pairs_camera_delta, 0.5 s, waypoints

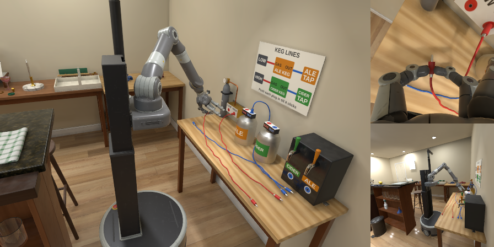R 184 -78 1767, 38 76 53, 74 9 -66, 8, tips 0 -18 157, 30 126 156, 0 13 160, -30 126 156. Base. Camera 1610, 4 -88 -47

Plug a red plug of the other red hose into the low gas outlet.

position x=+88 y=-18 z=+19 rotation rx=-4.1 ry=+24.3 rz=+6.7 grip=-8 thumb thumb_x=+0 thumb_y=+21 thumb_z=-14 index index_x=+0 index_y=+0 index_z=+0 middle middle_x=+0 middle_y=-33 middle_z=-26 ring ring_x=+0 ring_y=+0 ring_z=+0 | base forward=+0 left=+0 turn_left=+0.0
